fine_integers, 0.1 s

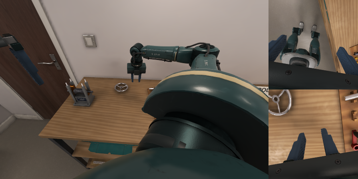R 398 -531 162, 8 -7 -99, -78 -62 -1, 34. L 351 -32 445, 0 0 -100, 0 -100 0, 110. Base. Head -54 41. Camera 78 -68 571, 44 -61 -66, -81 -58 0
39763,-53096,16199,27971,-13516,1536,3443,35080,-3189,44475,31401,7,-5,11000,0,0,0,-9470,7217

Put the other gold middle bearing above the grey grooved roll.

35454,-57630,15046,27962,-13214,1895,3590,35086,-3187,44444,31407,8,7,11000,0,-3,0,-9463,7212
